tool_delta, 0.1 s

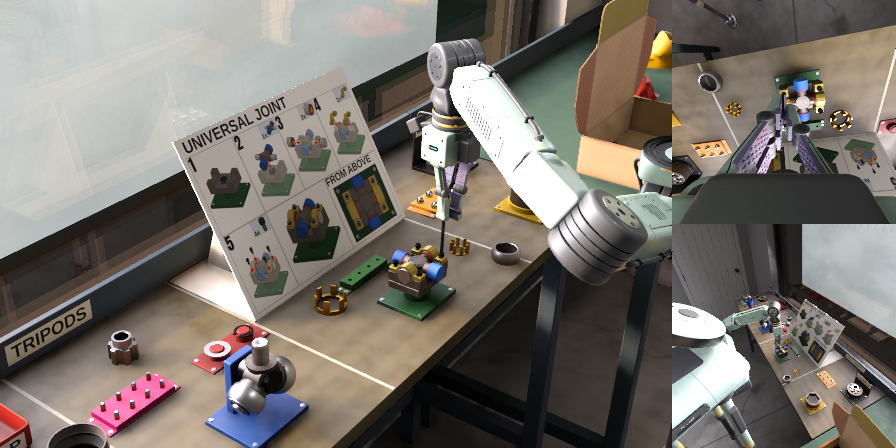R 180 708 1319, 0 100 0, -73 0 -69, 4. Base. Camera 876, 0 49 87, 100 0 0

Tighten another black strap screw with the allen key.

R500500495500500496496
